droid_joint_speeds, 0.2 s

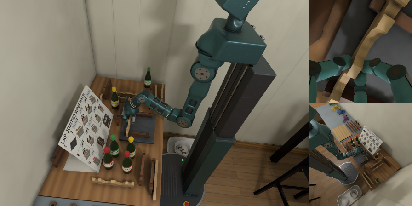R joints 22 -4 111 13 -69 160, 401 -105 58, 0 0 -100, -100 5 0, 7, tips 0 -23 152, 6 3 151, -6 3 150. Torso joints 773. Base. Camera 322 679 1026, -5 -71 -71, -99 -3 10

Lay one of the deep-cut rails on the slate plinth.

[0.00, -0.01, 0.01, 0.00, 0.00, 0.00, 0.94, 0.000, -0.006, -0.004, 0.006, 0.006, -0.004, -0.006, 0.006, -0.004, 0.000, 0.000, 0.000, 0.00]
